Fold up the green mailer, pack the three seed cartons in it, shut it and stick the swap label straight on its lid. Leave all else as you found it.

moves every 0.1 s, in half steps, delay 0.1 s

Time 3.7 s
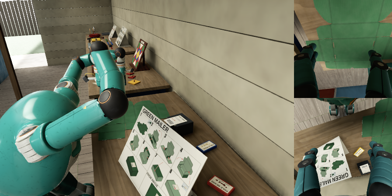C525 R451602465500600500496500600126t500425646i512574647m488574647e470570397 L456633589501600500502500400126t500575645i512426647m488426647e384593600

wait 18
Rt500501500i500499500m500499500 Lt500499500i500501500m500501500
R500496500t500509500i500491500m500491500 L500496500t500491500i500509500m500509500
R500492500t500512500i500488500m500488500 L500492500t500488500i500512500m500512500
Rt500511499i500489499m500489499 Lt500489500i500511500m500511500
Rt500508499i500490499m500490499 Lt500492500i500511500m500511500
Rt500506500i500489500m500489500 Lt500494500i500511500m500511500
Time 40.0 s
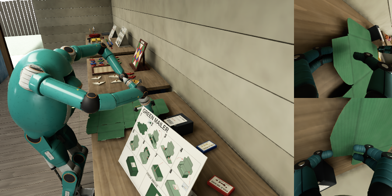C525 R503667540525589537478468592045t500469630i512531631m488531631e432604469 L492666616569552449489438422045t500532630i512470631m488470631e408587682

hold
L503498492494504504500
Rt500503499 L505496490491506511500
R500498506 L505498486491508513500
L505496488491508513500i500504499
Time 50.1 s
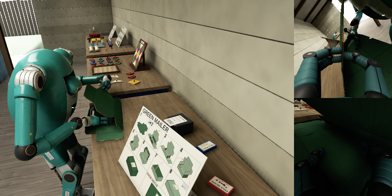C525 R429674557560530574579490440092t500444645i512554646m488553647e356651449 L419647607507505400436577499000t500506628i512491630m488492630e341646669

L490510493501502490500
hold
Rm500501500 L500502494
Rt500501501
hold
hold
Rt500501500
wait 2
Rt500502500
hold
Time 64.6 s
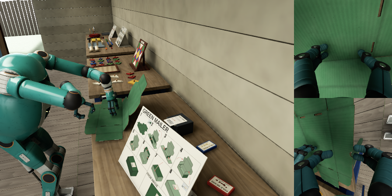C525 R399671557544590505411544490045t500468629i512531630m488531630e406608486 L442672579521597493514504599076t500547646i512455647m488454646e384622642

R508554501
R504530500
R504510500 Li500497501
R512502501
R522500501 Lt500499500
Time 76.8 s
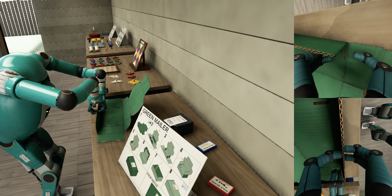C525 R415666558499598517401501487000t500492626i512508629m488508629e404602474 L419672594504595469486532594044t500531629i512471630m488469630e366629665

L540492563520500501500i500496501
L533492580524500504500i500498501
L513492583522500503500i500501500
L505492578514500499500i500503499
L505496570504500494500
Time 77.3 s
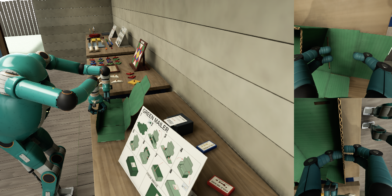C525 R416666558499598517401501487000t500492626i512508629m488508629e404602474 L424670609502599483486517598046t500531629i512466632m488469630e368623668

L508498563501500492500
L512498557498500494500
L523500550
L533504544
L544508539500500502500
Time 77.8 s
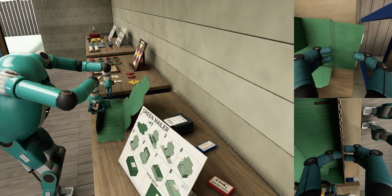C525 R416666558499598517401501487000t500492626i512508629m488508629e404602474 L427669626506599485487516598045t500531629i512469631m488469630e361619675

L554508534
L564508530502500502500
L574510529502500504500
L583510523500500504500
L585508516500500504500
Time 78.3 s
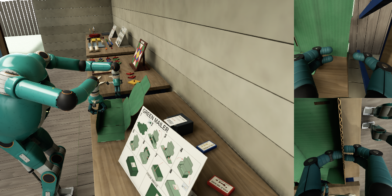C525 R416666558499598517401501487000t500492626i512508629m488508629e404602474 L443671636503599484487516598045t500531629i512469631m488469630e370617669

L574508503502500504500
L561508490504500504500
L549506487504500504500
L529502492
L510502497
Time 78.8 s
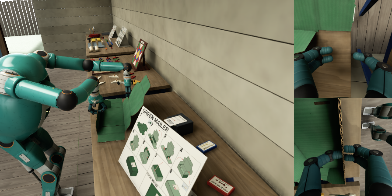C525 R416666558499598517401501487000t500492626i512508629m488508629e404602474 L459674636498599484486515598045t500531629i512469631m488469630e387610646

hold
hold
L486504469502500502500
L468508442502500504500
L459506459
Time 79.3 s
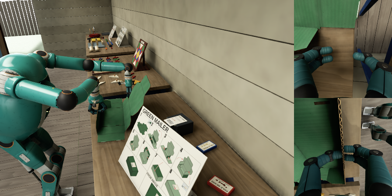C525 R416666558499598517401501487000t500492626i512508629m488508629e404602474 L460674633498599486486514598045t500531629i512469630m488469630e387610645

L457504489498500502500e469518550
L452500495
L451496483496500500500
L456488461498500494500
L467480446503500488500
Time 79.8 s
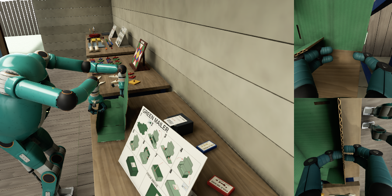C525 R416666558499598517401501487000t500492626i512508629m488508629e404602474 L448674626497599485486515598045t500531629i512469630m488469630e379617658

L480472433501500482500
L493470425500502476500
L505486430504502474500
L514506435506500474500
L532522440503500478500
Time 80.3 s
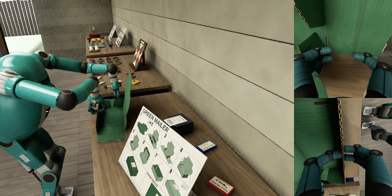C525 R416666558499598517401501487000t500492626i512508629m488508629e404602474 L444668609515598487488515598045t500531629i512470630m488470630e376619660

L541526449503500484500
L530518470m500500501
L511508489
Lm500499501
hold
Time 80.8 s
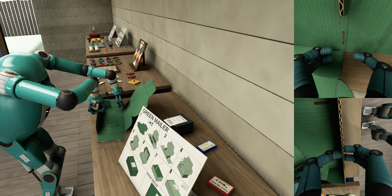C525 R416666558499598517401501487000t500492626i512508629m488508629e404602474 L451672598526596490490513599044t500531629i512470630m488470630e379622653

hold
hold
hold
L500498506
L482484527497500508500m500498500
L469470552493502520500
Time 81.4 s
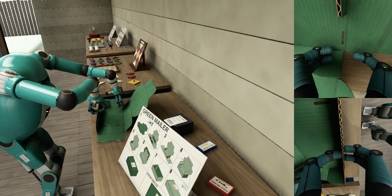C525 R416666558499598517401501487000t500492626i512508629m488508629e404602474 L450671599526596489490514599045t500531629i512470630m488469631e379622653

L478474567488502527500m500499500
L494484568484500529500m500501500
L486492559486500523500
L467500550491500513500
L447504543495500508500
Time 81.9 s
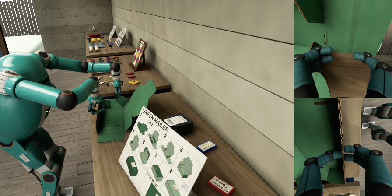C525 R416666558499598517401501487000t500492626i512508629m488508629e404602474 L444666616506597478487522597045t500531629i512470630m488469631e375618661

L437502540496500506500
L435494540490500501500
L439488540486500499500
L443486544482500499500
L445488545478500499500t500501500i500499500m500499500
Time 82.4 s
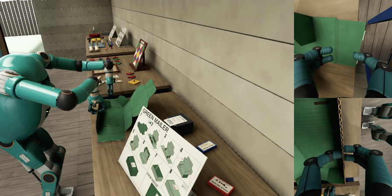C525 R416666558499598517401501487000t500492626i512508629m488508629e404602474 L427665627504595470487530594045t500531629i512470630m488469631e360619676

L454484531476500498500e435488544
L463480516476500498500t500502500i500499500
L469484520474500498500i500499500m500499500
L472492532476502498500
L482496525484500499500
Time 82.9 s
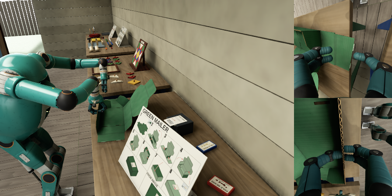C525 R416666558499598517401501487000t500492626i512508629m488508629e404602474 L416660634507586450488551585047t500533629i512468630m488468631e343617687

hold
hold
L502502500
R500508498 L502504500
R504490496 L506514494498502500500
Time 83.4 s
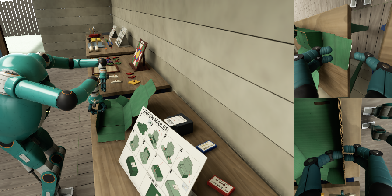C525 R416666558499598517401501487000t500492626i512508629m488508629e404602474 L414660636507584446488555583048t500533629i512468630m488468631e339617689

R510470497 L511524487494502500500
R514456499 L511528483
R512460499 L507532480498500500500
R508470499 L504538476
R506482500 L504540472
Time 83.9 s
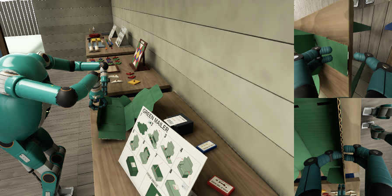C525 R418658557498599517401500487000t500492627i512507629m488508629e405598473 L416667632507582443489557581048t500533629i512468630m488468631e341622686

L504524466
R500498500 L505510460
L504502462
L504500470
L503488484498500500500
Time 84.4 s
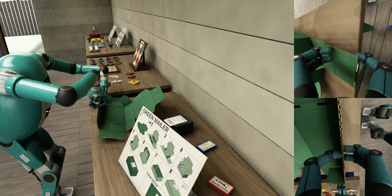C525 R419656557498599517401500487000t500492627i512507629m488508629e405597473 L418671623507582443489557581048t500533629i512468630m488468631e344626683

R500502500 L502478496496500500500t500500501
R498508500 L502472500494500500500t500498501i500502500m500502500
R498516500 L502472496492500499500t500498500i500501500m500501500
R496526500e500506500 L503468492490500497500t500498499i500502499m500502499
R496534500 L503462486488500497500t500495498i500504499m500503498
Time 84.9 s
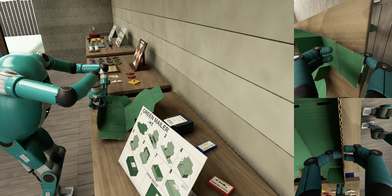C525 R418658557498599517401500487000t500492627i512507629m488507629e405598473 L418664621507579439490561578046t500532630i512469630m488469631e344626683

R496536500 L504440468484500499500t500494498i500505499m500505498
R496536500 L507420452480500499500t500501500i500499501m500499501
R498530500 L507432450484500499500
R500524498 L507452454490500499500
R500516498 L505464454492500499500
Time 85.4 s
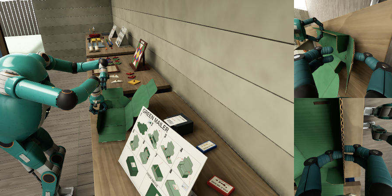C525 R417666557498598517401501487000t500492627i512507629m488507629e404601473 L419649612509570429491571570044t500532629i512471630m488471630e347625682

L507472448492500499500
L511476429492500497500
L514480415492500497500
L510486441
Lt500499500
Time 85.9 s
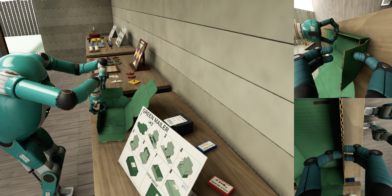C525 R418666557499598517401501487000t500492627i512507629m488508629e404601473 L422641593509564424492576564046t500533629i512470631m488470631e356627676

L500500500
Le498494504
hold
Lt500499501
L502502506
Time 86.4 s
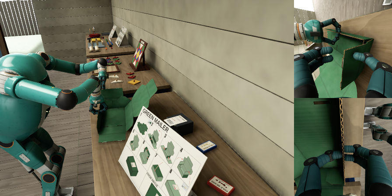C525 R418666557499598517401501487000t500492627i512507629m488507629e404601473 L422640592509564424492577564045t500532629i512470631m488470631e357626675

L498506536508500503500
L493510570514500503500
L492512590514500501500
L488514597510500501500t500499499
L482516599512500503500
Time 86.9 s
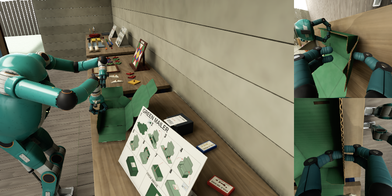C525 R418666557499598517401501487000t500492627i512507629m488507629e404601474 L420643608509571430491571570045t500532630i512470631m488470631e352623680

L470516594514500503500t500500499
R496516498500498498500 L442510562518500503500
R494518498501498492500 L414504525520500503500t500501500
R490518495501500484500 L408500498522500503500
R486516495502500476500i500488494m500489494 L421500487518500503500
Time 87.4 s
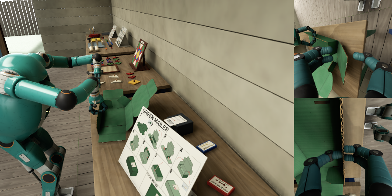C525 R417666557504598518401506487000t500492626i512508629m488507629e404601473 L404645624508581442489559580045t500531629i512470631m488470631e336615690

R484514495502500472500 L455500489510500503500
R486512495502500470500 L486500495
R492510495501500480500
L502500500500502500500
hold
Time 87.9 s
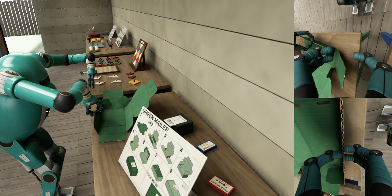C525 R414666557525594521405528487000t500492627i512507629m488507629e403603470 L396645623507585447488553584045t500532629i512470631m488470631e330610693

hold
Rt500506496i500494497m500494497
Rt500500499i500499500m500499500
Rt500498500i500501500m500501500
Rt500497500i500503500m500503500
Rt500496501i500504500m500504500
Rt500493501i500507500m500507500
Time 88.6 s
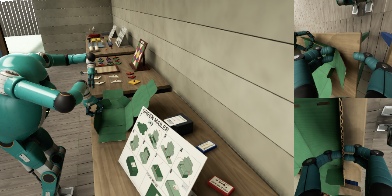C525 R414667557525595521405528487003t500489627i512509629m488509629e403603470 L396646623506585447489553584045t500532629i512470631m488470631e331610693

Rt500494502i500506501m500507501 L500500500
Ri500505501
hold
Rt500499501m500501501
hold
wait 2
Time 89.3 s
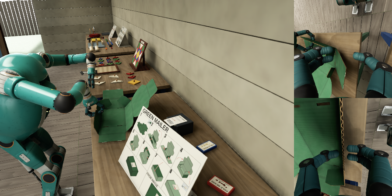C525 R414667557525595521405528487017t500482629i512516630m488517631e403603470 L396645623506585447489553584045t500532629i512470631m488470631e331610693

R500500500
R498500500
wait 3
R502484498497502520500t500497500i500503501m500503500 L508496466509522491500
R500464498496504536500t500496500i500504501m500504500 L518492431519544481500t500498500m500501500
R492444495498506528500t500494500i500506500m500506500 L526492407526560474500t500499500i500501500
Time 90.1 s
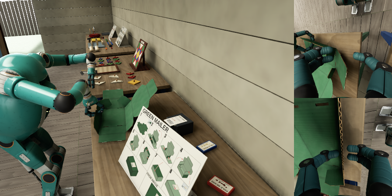C525 R414666556520596519403522488018t500482629i512517630m488517631e403602470 L396645620505586449496551586045t500532629i512470631m488470631e334611692

R481438487501512512500t500497500i500503500m500503500 L527496400528568472500t500499500
R477448460505538510500t500495500i500505500m500505500 L525500397528574470500m500501500
R478468432507566516500t500497500i500503500m500503500 L525504397526576470500t500499500
R485484419509578521500t500495500i500505500m500505500 L527514400524576471500i500501500m500501500
R493490415509582523500t500498500i500503500m500502500 L526522405522576471500
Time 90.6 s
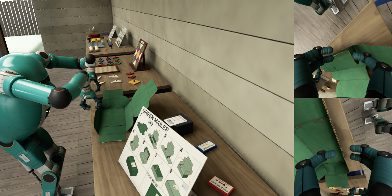C525 R409653548507598519401504517032t500475629i512524631m488524631e400594462 L403645594503595470560522577043t500530629i512470631m488471631e367615673

R504500412509580523500t500497500i500504500m500504500e441480414 L524528415520576473500i500501500m500501500
R514510409507574520500 L521530427518572477500
R518522403505570522500t500497501i500503500 L518530441513562481500
R516530403505568522500m500502500 L513524457509546487500
R510540406503564520500t500498500 L505514478505526492500
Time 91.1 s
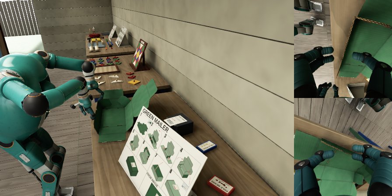C525 R411654523502597522439484577040t500471629i512529631m488529631e384590440 L410652572510598483597493523041t500530629i512471631m488472631e384614651

R504546414501558518500i500501500
R497542430501548516500t500499500 L500500500
R496534446501536514500 L500500500
R498520470499520508500
hold
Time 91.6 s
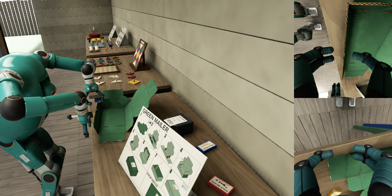C525 R412665502497597524486476596044t500469630i512530631m488530631e371588429 L411654569512598484599490511041t500530629i512471631m488472631e385614648

hold
R500500502
hold
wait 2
L498500500
hold
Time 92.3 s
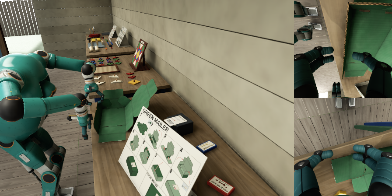C525 R411666501497597524489476597044t500469630i512530631m488530631e370588429 L410654569512598484599490511041t500530629i512471631m488472631e385614648

hold
hold
L510526499t500499500i500501500m500501500
L520550497t500496499i500503499m500504499
L518554499t500495500i500505500m500505500
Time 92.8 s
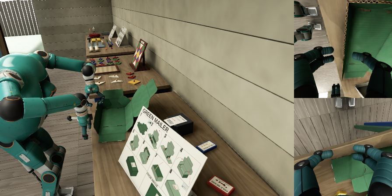C525 R411666501497597524489476597044t500469630i512530631m488530631e370588429 L412658569512598484599490511040t500529629i512472631m488472631e385615648

L514544501i500505500m500505500
L508530501t500497500i500504500m500505500
Lt500498500i500504500m500504500
L500502500t500498500
Lt500497500i500505500m500505500
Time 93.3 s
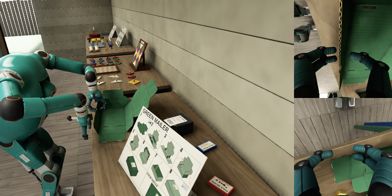C525 R411666501497597524489476597044t500469630i512530631m488530631e370588429 L414666569512598484599490511028t500524629i512478630m488479630e383619648

Lt500496500i500505500m500505500
Lt500496500i500505500m500505500
Lt500496500i500505500m500505500
Lt500497500i500505500m500505500
Lt500496500i500505500m500505500
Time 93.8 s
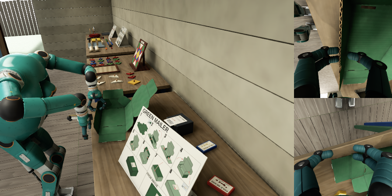C525 R411666501497597524489476597044t500469630i512530631m488530631e370588429 L414666569512598484599490511016t500519629i512485630m488486630e383619648

Lt500496500i500505500m500505500
Lt500496500i500505500m500505500
Lt500496500i500505500m500505500
Lt500496500i500505500m500502500
Lt500495500i500504500m500499500
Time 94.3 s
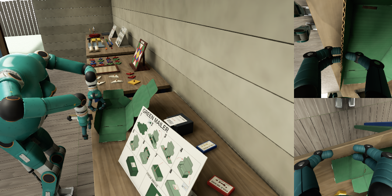C525 R411666501497597524489476597044t500469630i512530631m488530631e370588429 L414666569512598484599490511003t500513630i512493630m488493631e383619648

Lt500498500
Lt500495496i500504497m500506497
Lt500489491i500510493m500512493
Lt500485488i500513491m500514492
hold
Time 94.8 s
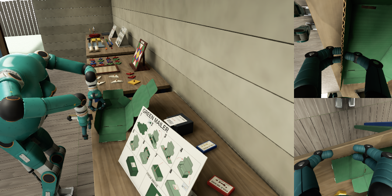C525 R411666501497597524489476597044t500469630i512530631m488530631e370588429 L414666569512598484599489511000t500510629i512495630m488494630e383619648

Lt500484489i500513493m500512494
hold
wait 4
L506504500500500506500
L512506501499498512500
L516506503499500516500
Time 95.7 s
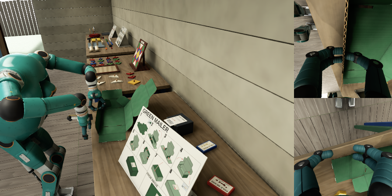C525 R411666501497597524489476597044t500469630i512530631m488530631e370588429 L415666569511598484599491511000t500510629i512496630m488496630e383619648

L518508503499500514500
L512508501499500508500
L506508500
hold
hold
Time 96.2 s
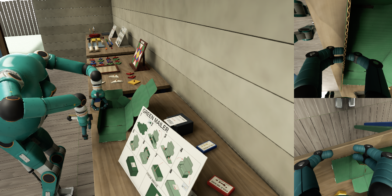C525 R411666501497597524489476597044t500469630i512530631m488530631e370588429 L417666569502599483599500512000t500510629i512495630m488495630e384618646

L502506500
R498500500 L498504502
R488500503 L478504507
R472500506 L455504511
R447500511 L443504512
R433500514 L445504512
R453500509 L465506508
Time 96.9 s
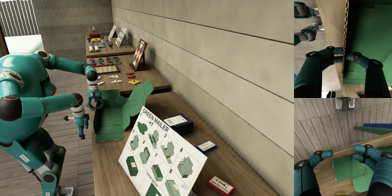C525 R407666502497597524489476597044t500469630i512530631m488530631e368587428 L411666570503599483599499512000t500510629i512496630m488495630e382620650

L486508503
hold
hold
hold
R529526522500498500500e533528518
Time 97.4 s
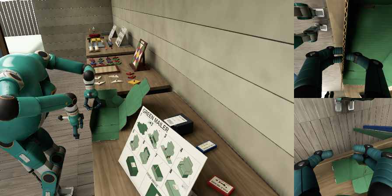C525 R399666503497597524489476596044t500469630i512530631m488530631e366586427 L405666572503599483599499512000t500510629i512496630m488495630e381620652

R556546540500496500500
R552534527498496500500
R540510503496498500500
R552496499492500497500m500501500
R571494511488500497500
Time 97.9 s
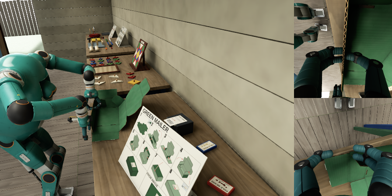C525 R408672509496597523487477596044t500469630i512530631m488530631e375594433 L405666572503599483599499512000t500510629i512496630m488495630e381620651

R576494535486500499500
R566494558488502499500
R540498571498502500500
R513504573508500501500m500500499e533518542 L498508502500500502500
R492506568514500501500
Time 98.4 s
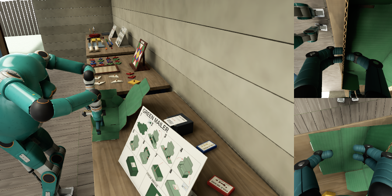C525 R426671519497599514487486598044t500469630i512530631m488530631e390600447 L405666572503599483599499512000t500510629i512495630m488495630e381620651

R480508563516500501500
R466508558518500501500i500501500
R457508549518500501500
R468504530512500501500m500500501
hold
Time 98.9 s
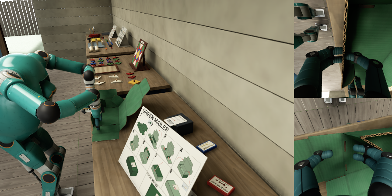C525 R419673536496596529487471595044t500469630i512530631m488530630e392605451 L405666572503599483599499512000t500510629i512495630m488495630e381620651

hold
Ri500501500
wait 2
Ri500501500 Li500513491m500511494
R506500496498500500500
R534496476490500499500
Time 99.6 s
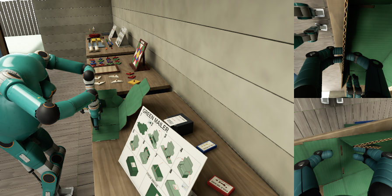C525 R417673537496595531487469594045t500469630i512531631m488530631e391606451 L405666572503599483599499512000t500510629i512495630m488495630e381620652

R559492452482500497500
R552490433478500497500
R533490424478500497500
R523492427488500495500i500499500
R522496433496500494500e474476464
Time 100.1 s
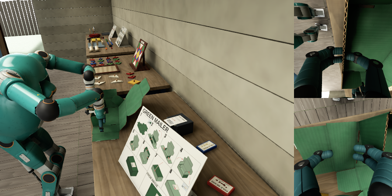C525 R428671523498599516487484598045t500469630i512531631m488530631e392601450 L405666572503599483599499512000t500510629i512495630m488495630e381620652

R524498441502500494500
R527496450502500494500
R535500456
R542504465
R552508473500500502500
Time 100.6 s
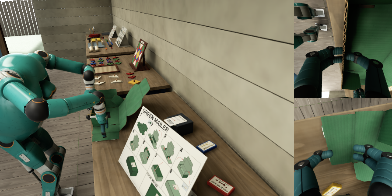C525 R435670508502599516486485598044t500469630i512530631m488530631e386597443 L405666572503599483599499512000t500510629i512495630m488495630e381620652

R559508482
R571504493498500502500
R580502501496500504500
R584502505496500504500
R586504506494500502500
